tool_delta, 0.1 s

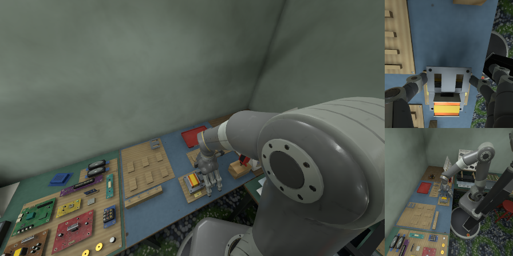R 70 667 341, 1 100 -2, 43 -2 -90, 89, tips 0 -58 176, 30 95 176, 0 55 178, -30 95 176. Base. Camera 734, 0 68 73, 100 0 0

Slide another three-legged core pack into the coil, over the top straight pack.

R495499501500501499485t500530496i500500500m500456490r500500500 B500500500
